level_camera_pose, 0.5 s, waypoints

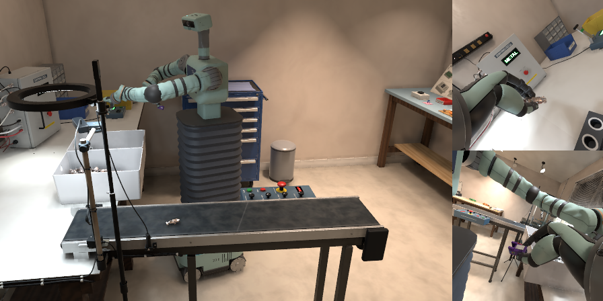R -384 617 2083, 45 76 -47, -15 -45 -88, 5, tips 13 26 104, 14 50 105, 5 38 53. L -677 636 2062, -30 92 26, 87 37 -32, 10, tips 12 -27 104, 19 -48 105, 5 -51 105. Base. Camera 1754, 0 39 92, 100 -1 0
R404654771545576453485455412005t500500500i500500500m500500500 L331659765470592526587537468010t500500500i500500500m500500500 B500500500

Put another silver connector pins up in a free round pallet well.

R404654771545576453485455412000t503515495i502486494 L334678770479596482577504436000t501481493i499507497m499510496
